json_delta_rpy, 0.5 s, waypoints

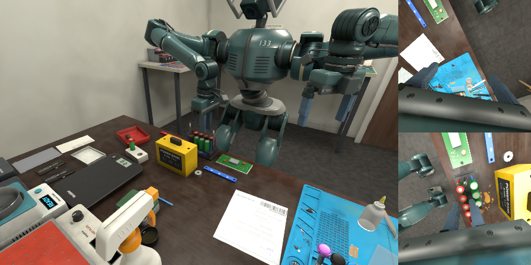R 407 -26 105, 0 0 -100, 100 -6 0, 21. L 401 323 231, 0 -1 -100, -76 65 -1, 110. Base. Camera 950 316 436, -72 -49 -48, -57 82 0

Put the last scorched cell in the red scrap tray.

{"right": {"position": {"x": 28.5, "y": -44.5, "z": 24.6}, "rotation": {"roll": 0.2, "pitch": 0.0, "yaw": -9.2}}, "left": {"position": {"x": 0.0, "y": 0.0, "z": 0.1}}, "base": {"forward": 0.1, "left": 0.0, "turn_left": 0.0}}
